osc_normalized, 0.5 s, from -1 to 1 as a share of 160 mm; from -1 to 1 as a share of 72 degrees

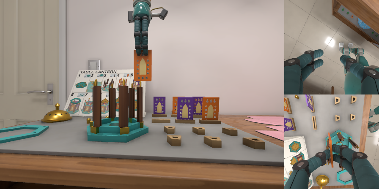R 557 -211 267, 0 -1 -100, -87 50 -1, 0, tips 0 -8 144, 12 6 146, -12 7 146. L 327 324 235, 0 0 -100, 0 -100 0, 35, tips 0 27 145, 12 -25 146, -12 -25 146. Base. Head -25 0. Camera 180 -37 123, 91 -42 0, -42 -91 0

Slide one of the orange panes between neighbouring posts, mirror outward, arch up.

[-0.267, 0.591, 0.141, 0.019, 0.028, 0.000, 1.00, 0.000, 0.000, 0.000, 0.000, 0.000, 0.000, 0.000, 0.000, 0.000, 0.000, 0.000, 0.000, 0.000, 0.000, 0.000, 0.43, 0.000, 0.000, 0.000, 0.000, 0.000, 0.000, 0.000, 0.000, 0.000, 0.000, 0.000, 0.000, 0.000, 0.000]
